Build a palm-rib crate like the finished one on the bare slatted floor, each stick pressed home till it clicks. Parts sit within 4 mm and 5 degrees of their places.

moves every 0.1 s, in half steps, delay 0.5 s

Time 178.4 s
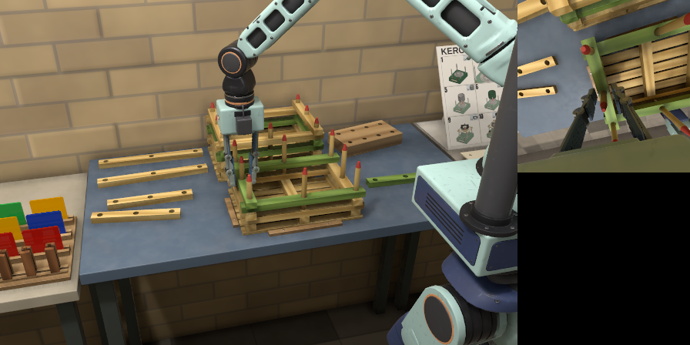C530 R484653510501600499597499522035e546526485

R525398508500490500500
R548410516500480500500
R570436524500472500500
R584462527499466498500
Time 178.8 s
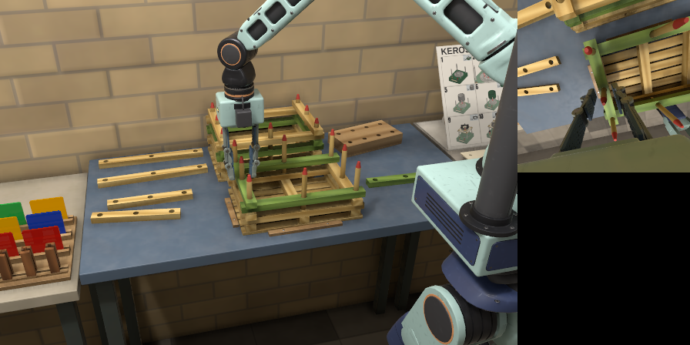C530 R484646510501600499597499522037e548522484

R587482530499462498500
R589494531500462498500
R590502529500462498500
R590508529500462498500
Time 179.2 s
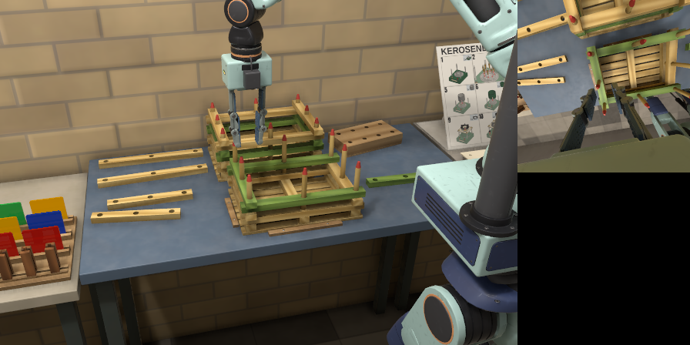C530 R490625512500600500595500530037e559511481

R590512529500462500500
R590516529500462500500
R590518529500462498500
R587520530500462498500
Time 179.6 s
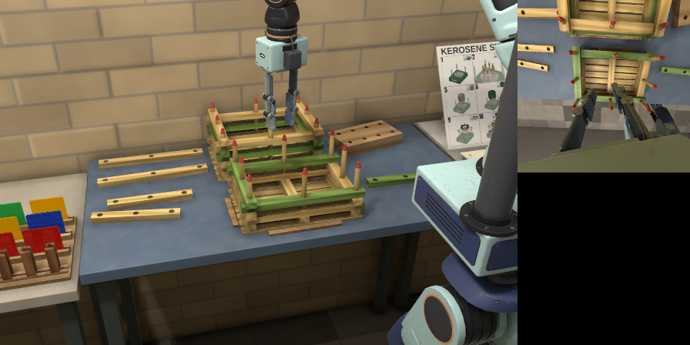C530 R509620518500600500583500555037e573503481

R589522531499462498500
R592524529499462498500
R590528529500462498500
R590532529502462499500
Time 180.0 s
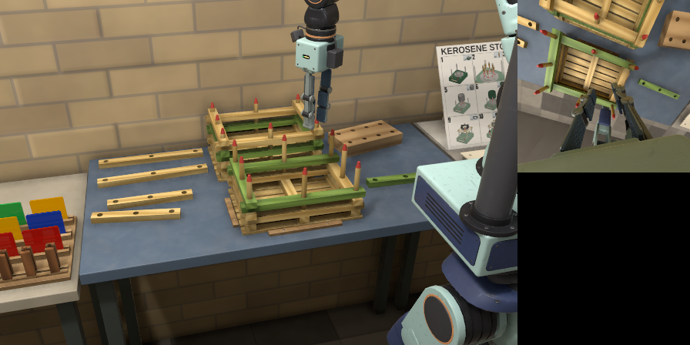C530 R529622524499600500564500577037e584498482

R590538529500462498500
R590542529500462500500
R589550531500462500500
R586558528500464498500
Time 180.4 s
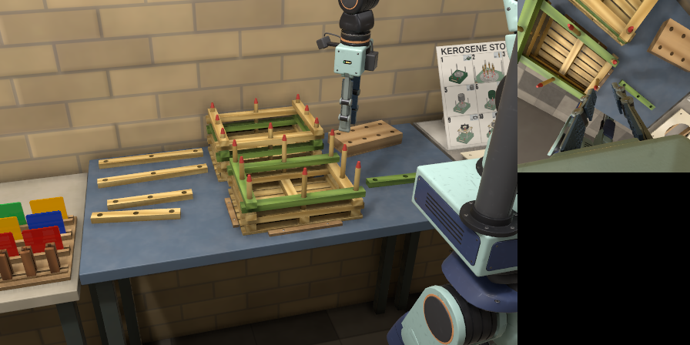C530 R549627531500600499539501592037e592497484

R574564525500468498500
R561568519500472498500
R544564513500482498500
R525554508502490500500
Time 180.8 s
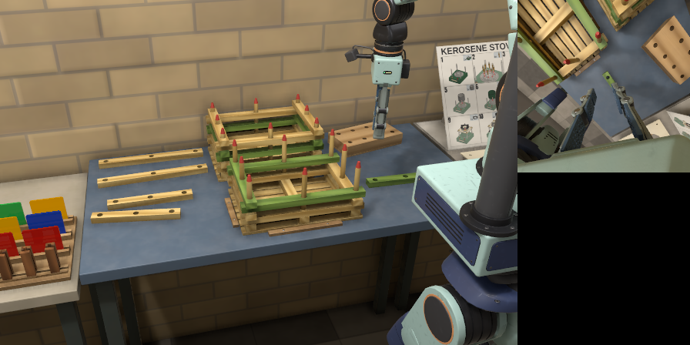C530 R569635537500600499511501599037e599498489

R511548505502494500500
R505540503
R501524502
R500508500
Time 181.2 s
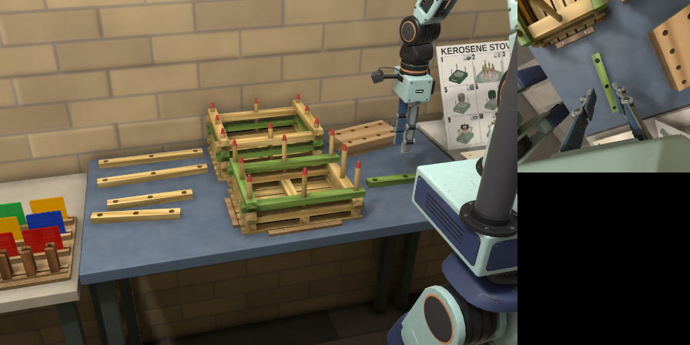C530 R586649542500600499486501599037e606504501

hold
hold
hold
R500512498
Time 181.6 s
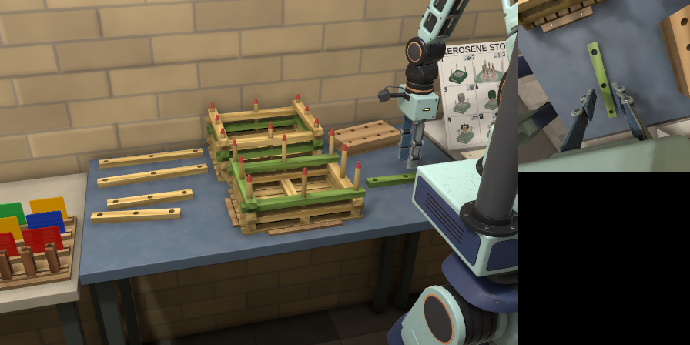C530 R589660543500600499481501598037e606511510

R500526498
R500534500
R500534502
R500532498
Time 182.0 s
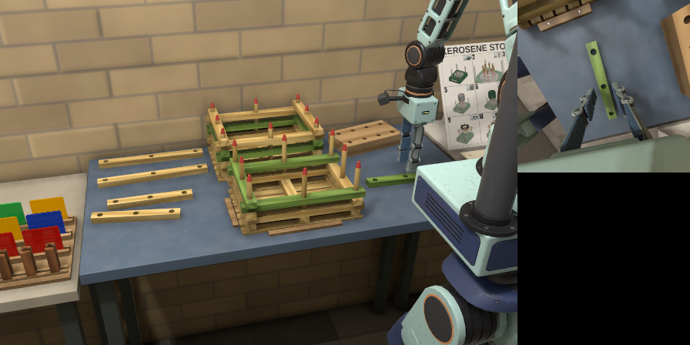C530 R589661543500600499481501598037e606511510

R500526498
R500514500
hold
R500500500
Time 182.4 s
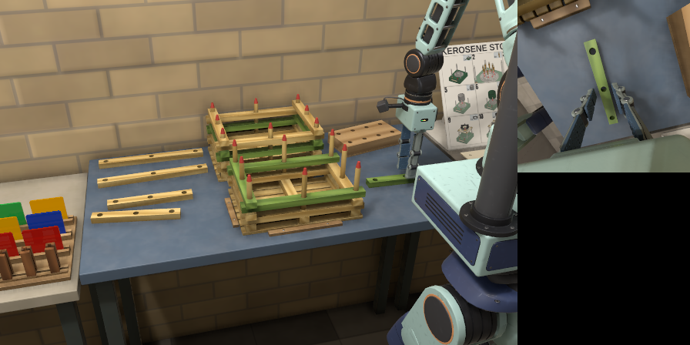C530 R589667543500600499481501598037e604515514

hold
R500500500500500500463
hold
hold
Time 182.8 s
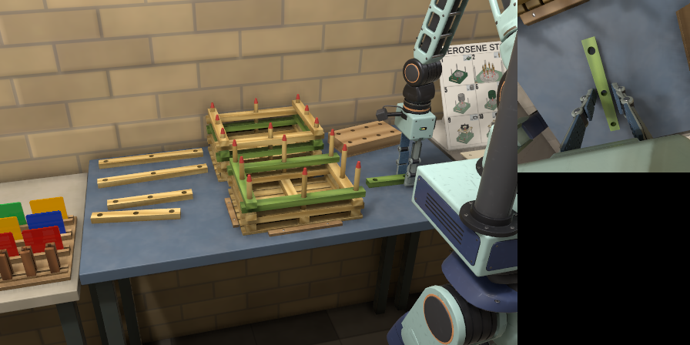C530 R590672543500600499481501598037e602519517

hold
hold
hold
hold
hold
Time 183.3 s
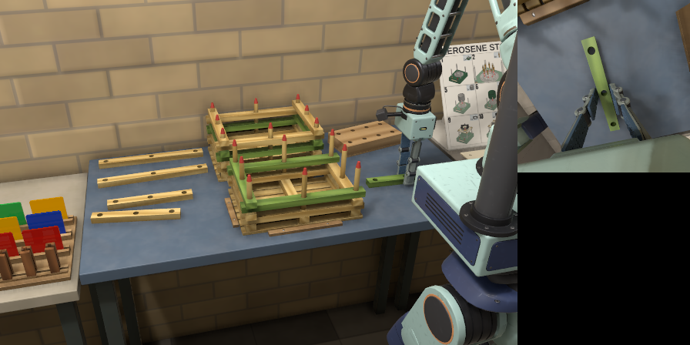C530 R590672543500600499481501598024e602519517

R496476499500504500500
R489452495500510500500
R478440488500520500500
R468436486500532500500
R463436484500536500500
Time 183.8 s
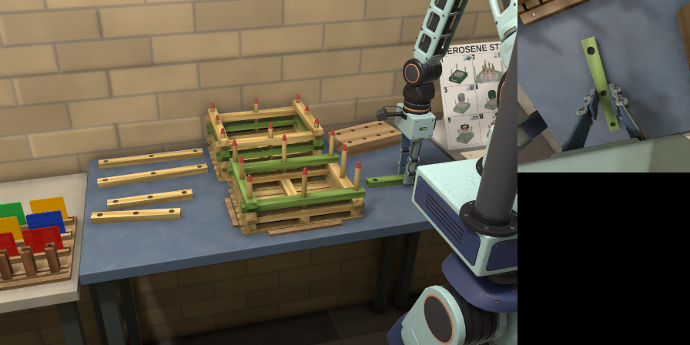C530 R590672543500600499481501598023e602519517

R463438482498536500500
R465440483498536500500
R465440485500536500500
R465442485500536500500
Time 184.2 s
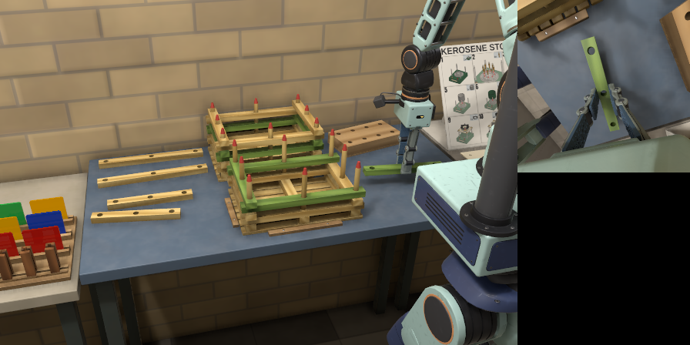C530 R586661542500600500492500600023e602512511

R463442484498536500500
R463442484498536500500
R465444485500536500500
R465444483500536500500
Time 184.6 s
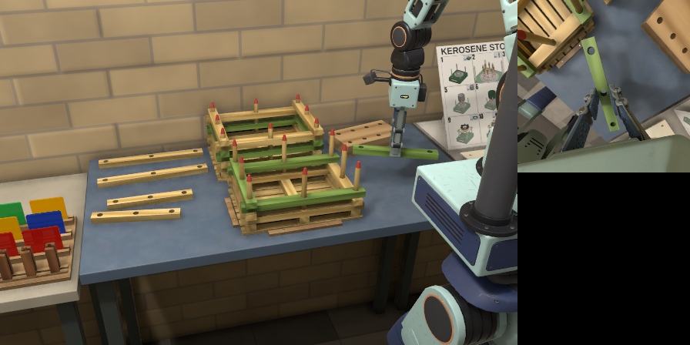C530 R578647538501600500521500598023e598503498

R463444482500536500500
R463448484500536502500
R465452485500536502500
R465456485500536500500
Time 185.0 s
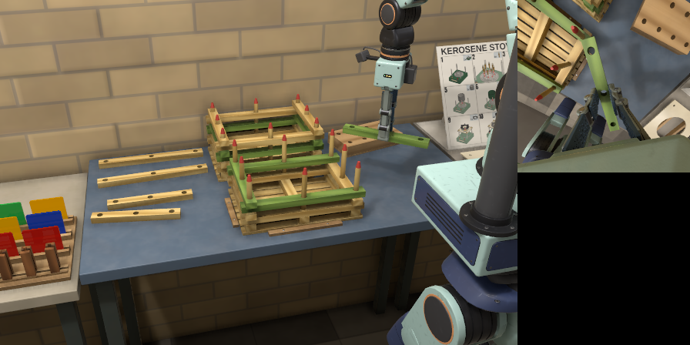C530 R570634535501600500547500588023e596497487

R463462484498536500500
R463468484498536500500
R465478485500536502500
R465494483500538502500
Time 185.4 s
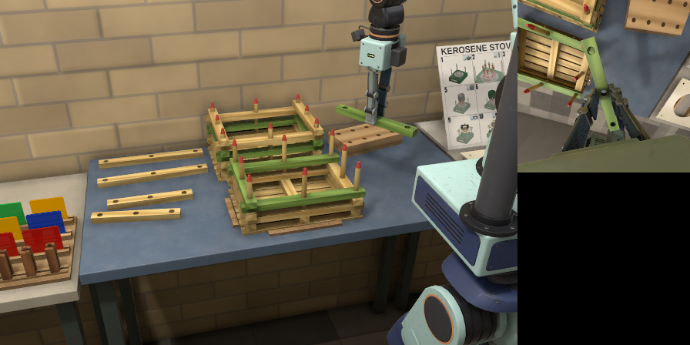C530 R561622531500600500570500572023e596494477

R463512484500536500500
R468546488500530500500
R476574490500522502500
R487576493500514502500
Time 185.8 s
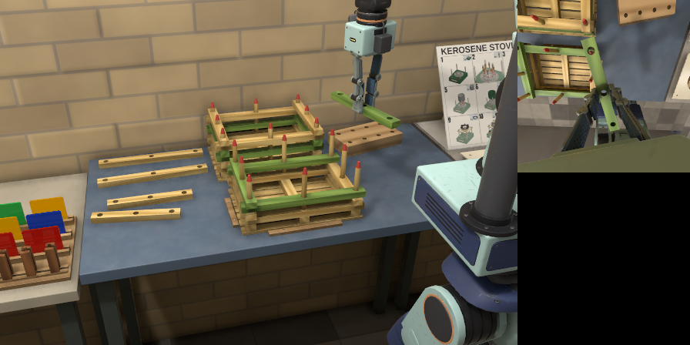C530 R553614528501600499587499550023e596492472

R497556497
R500530498
hold
hold
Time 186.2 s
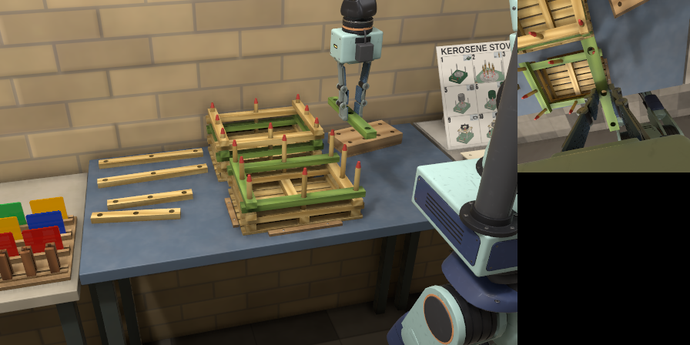C530 R546621525501600499596499527023e592494474

hold
hold
R500510502
R498520501
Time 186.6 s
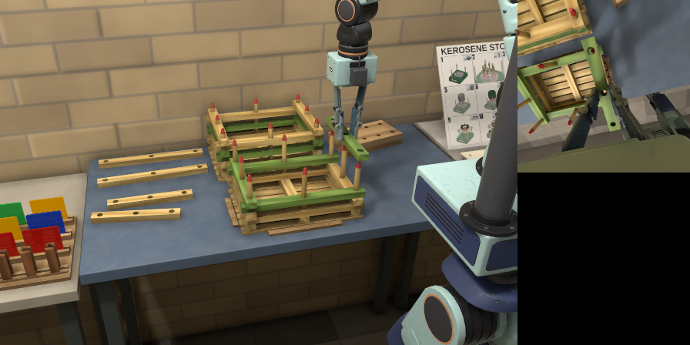C530 R545631524501600499597500523023e586497480

R498524501
R500524500
R500528500
R500536500
R500544500
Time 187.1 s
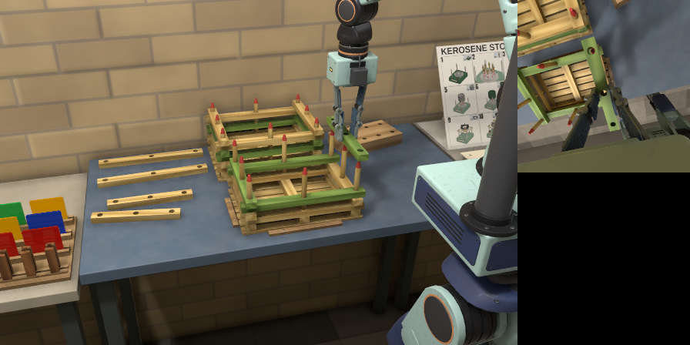C530 R545631524500600499597500523023e586497481

R502550500
R502548500
R500540498
R500528498
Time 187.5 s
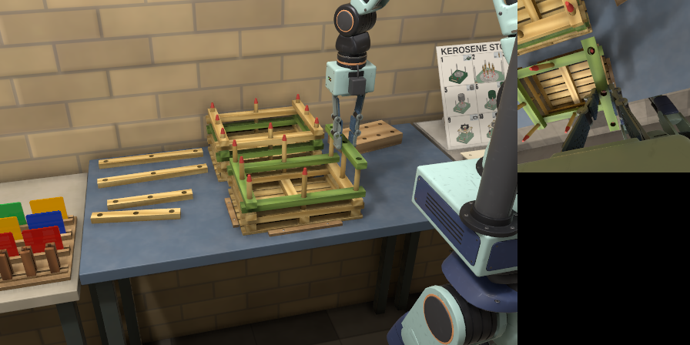C530 R545637524501600499597500523023e583500484

R500520500
R500510500500500502500
R500502500
hold
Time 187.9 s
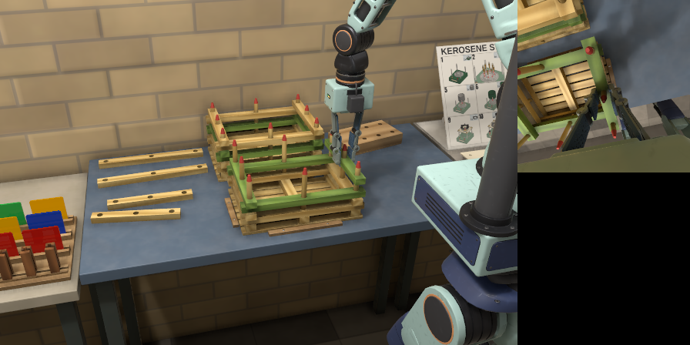C530 R545648524501600499597500523023e578504490

hold
R500500500500500500514
hold
hold
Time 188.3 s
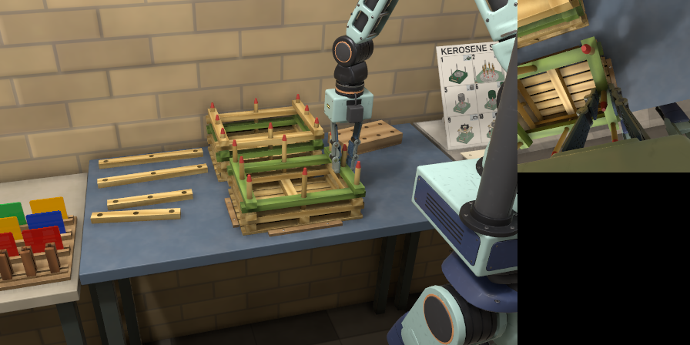C530 R545652524500600499597500523023e576507492

hold
hold
hold
R500490500
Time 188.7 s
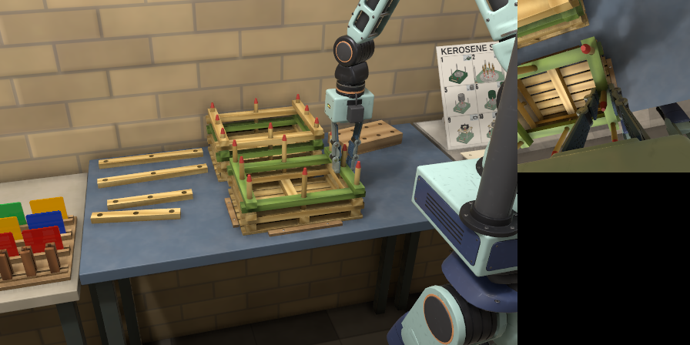C530 R545652524500600499597500523023e576507493

R500472500
R500452500
R500434500
R500424502
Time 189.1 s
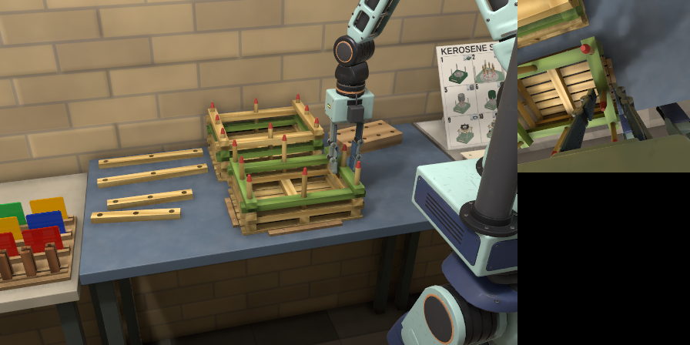C530 R545652524500600499597500523037e576507493

R500420500500500498500
R500432500
R500450500
R500468502
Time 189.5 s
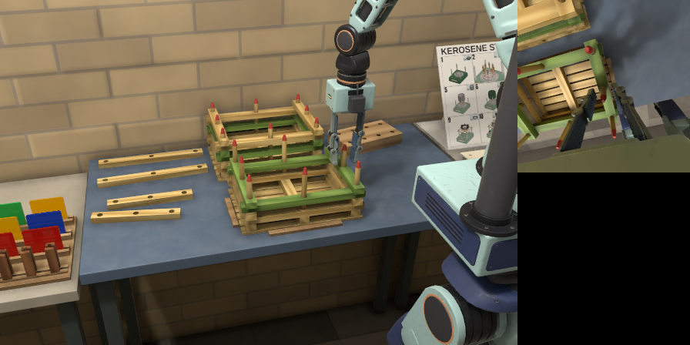C530 R545645524500600499597501523037e579503489

R500486500
hold
R500502500
hold
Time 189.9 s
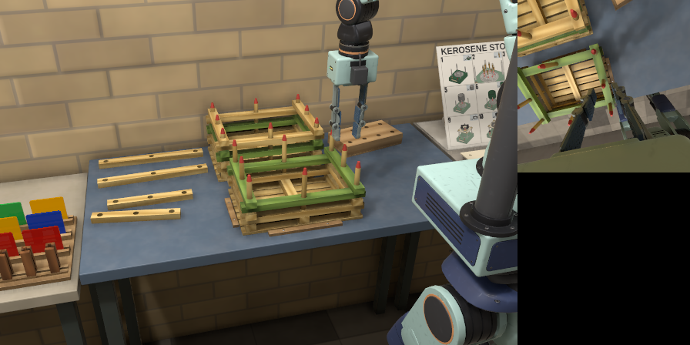C530 R545629524500600499597500523037e586497480

hold
hold
B500501500
B500504500
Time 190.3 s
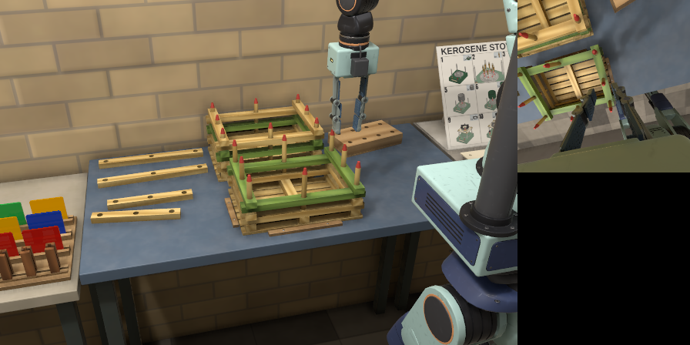C530 R545626524500600499597500523037e588496478

B500507500
B500510500
B500512500
B501515500
B501518500
B500520500
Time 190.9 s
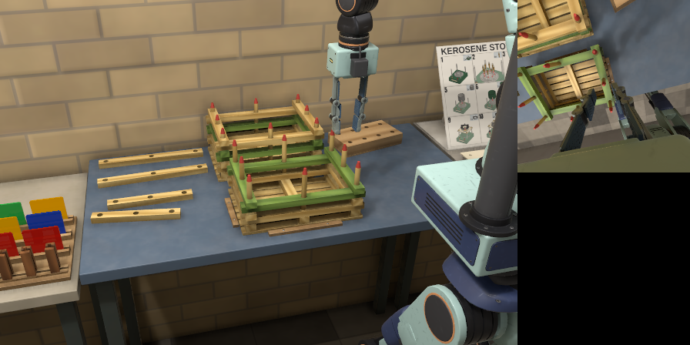C530 R545626524500600499597500523037e588496478

B500522500
B500524500
B501526500
B501529500
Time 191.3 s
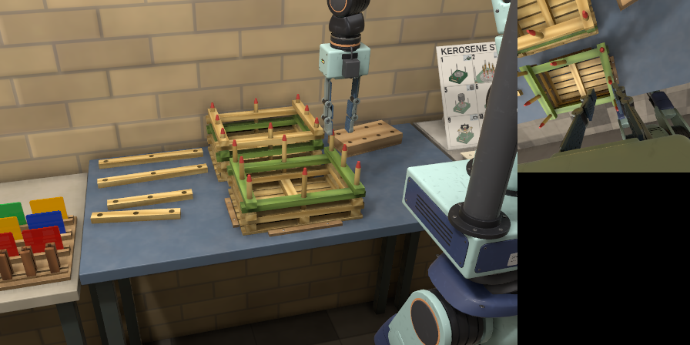C530 R539626523500600499597500523037e582496477

B501530500
B500532499
B500534499
B501535500
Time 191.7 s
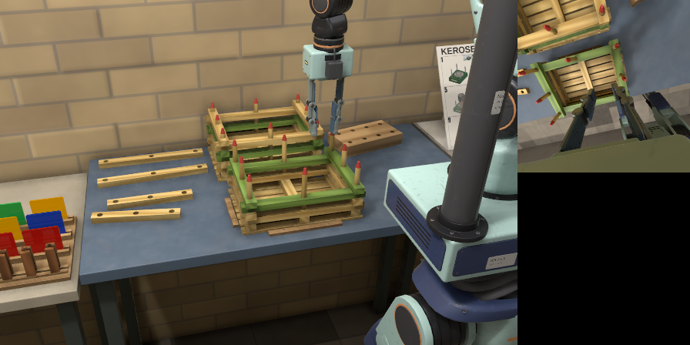C530 R530626521500600499597500523037e573496474

B501536500
B501537500
B501538500
B501539500
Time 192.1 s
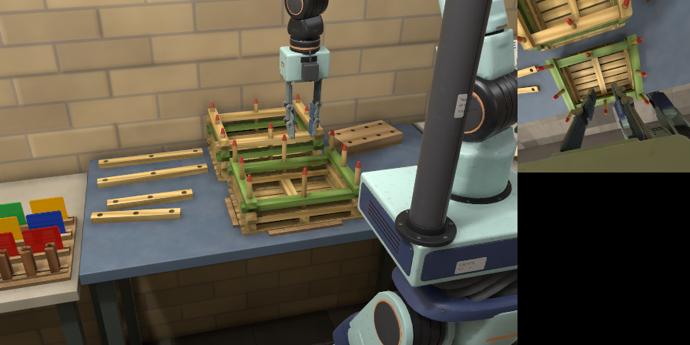C530 R517626518500600499597500523037e560496472

B500539500
B500539500
B501539500
B501539500
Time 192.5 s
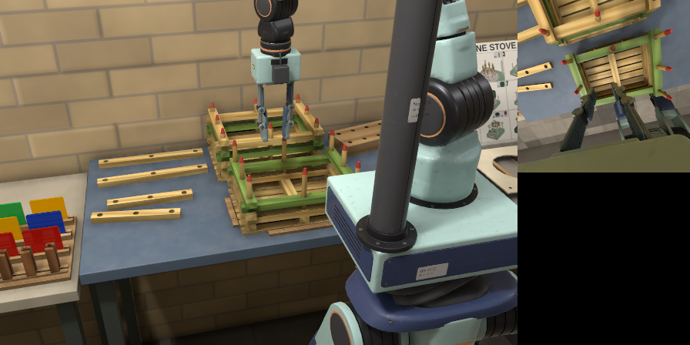C530 R501626515500600499597500523037e544496468

B501538500
B501538500
B501538499
B501536499
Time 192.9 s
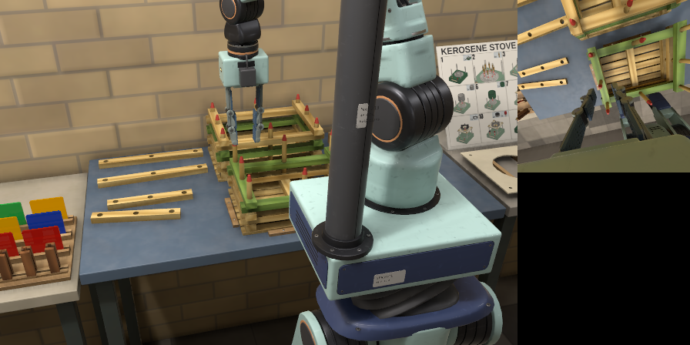C530 R484626511500600499597500523037e527496465

B501535500
B500534500
B500533500
B501530500
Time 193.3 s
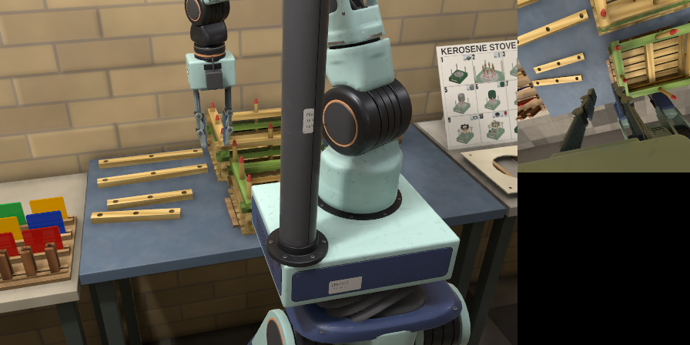C530 R468626508500600499597500523037e511496461

B501528500
B500526500
B500525500
B501523500
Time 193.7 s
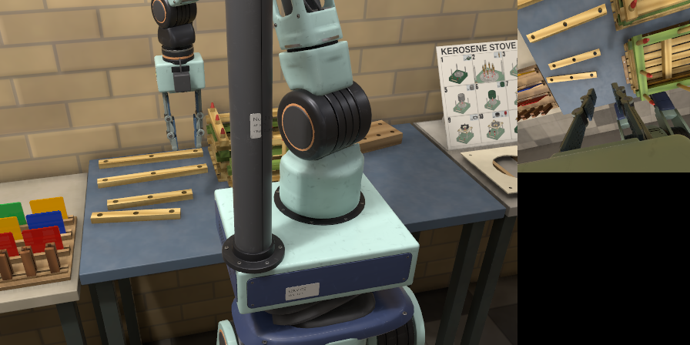C530 R452626505500600499597500522037e495496458

B501520500
B500518500
B500515500
B500512500
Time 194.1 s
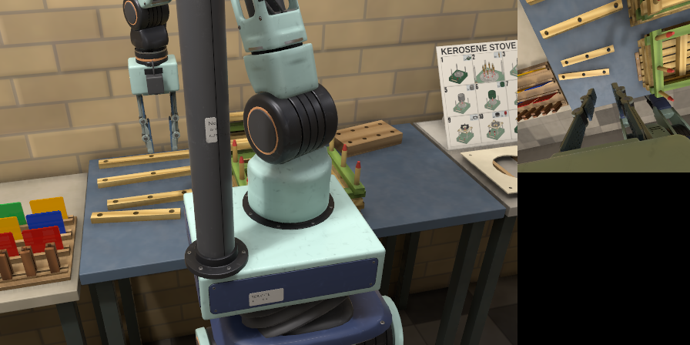C530 R440626502500600499597500522037e483496455

B500510500
B500507500
B500504500
hold
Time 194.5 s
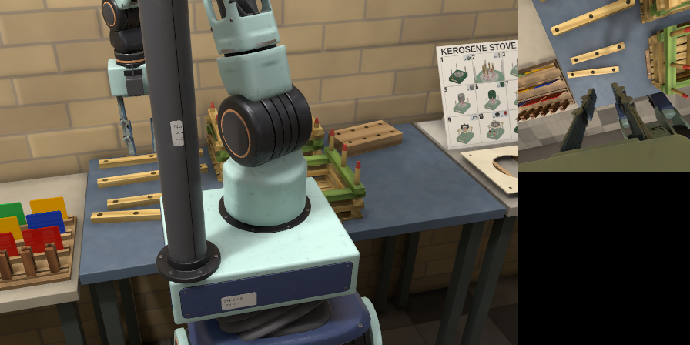C530 R431626500500600499597500522037e474496454

hold
hold
hold
R499502512500510500500
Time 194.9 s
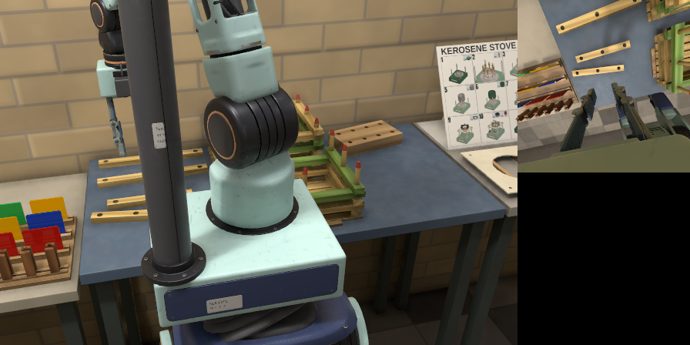C530 R426626499500600499597500522037e469496453

R498506526500522500500
R498514534500530500500
R497520538500534500500
R496522540500536500500
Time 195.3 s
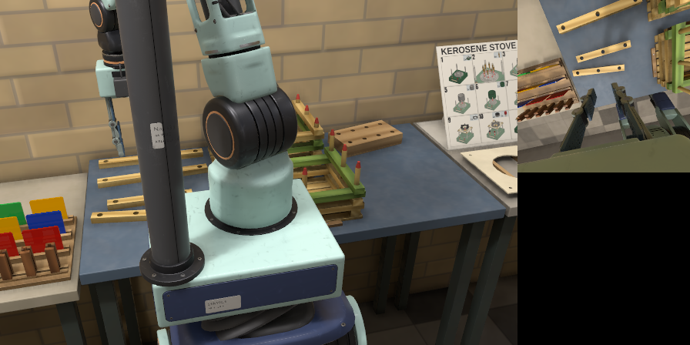C530 R426626499500600499597500522037e469496452

R498524541500536500500
R498526541502534500500
R496528540502534500500
R496528540500536500500
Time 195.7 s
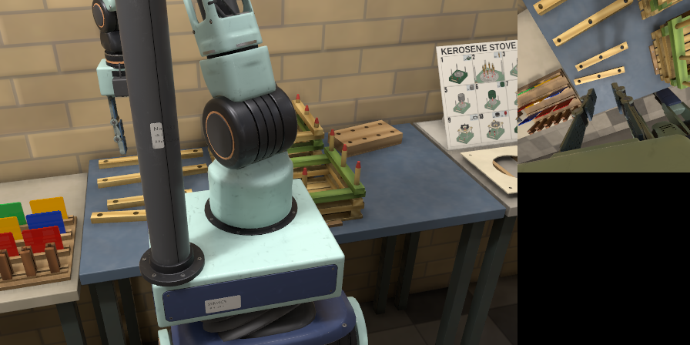C530 R426628504500600499600500508037e467497456

R498528541500536500500
R499528539502534500500
R497528538502534500500
R496528540502534500500
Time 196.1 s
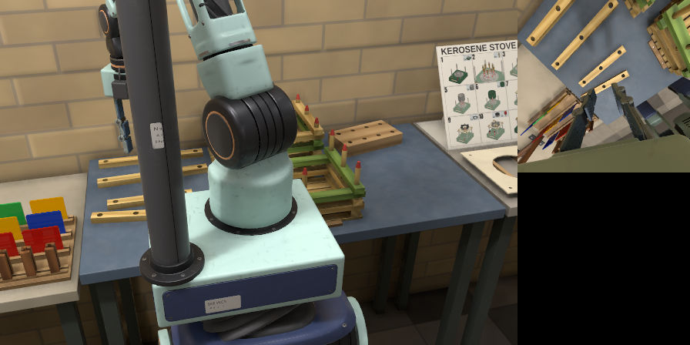C530 R425634514500600499598499478037e462502462

R496528540500536500500
R499528539500536500500
R499530539502534500500
R496530540502534500500
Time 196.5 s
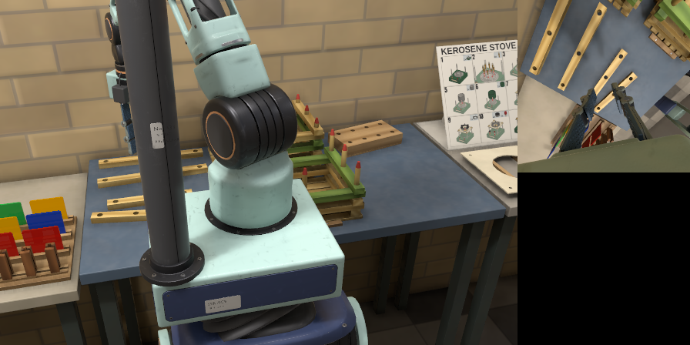C530 R425640523500600499588499452037e457508469

R496530540502534500500
R497530538501534502500
R499530539500534502500
R499530539500534500500
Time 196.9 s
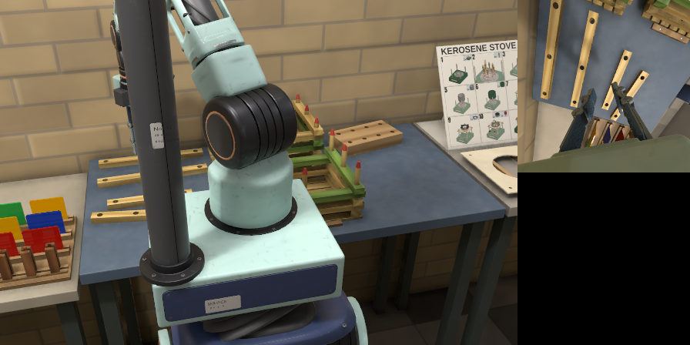C530 R424646532500600498572499430037e452515475

R497532536502532500500
R496530532502528500500
R498528526500522500500
R500518515500512500500
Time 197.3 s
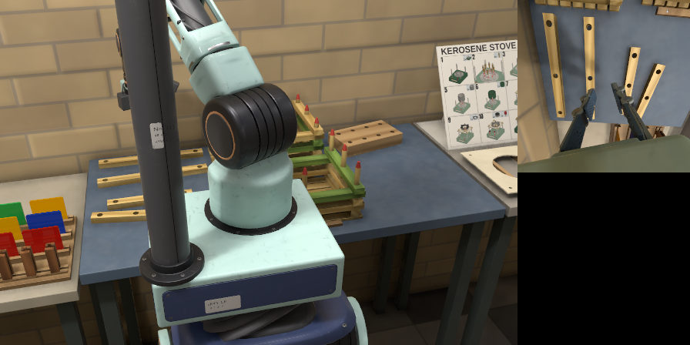C530 R423653540500600499551499414037e448522481

hold
R500498500502500500500
hold
hold
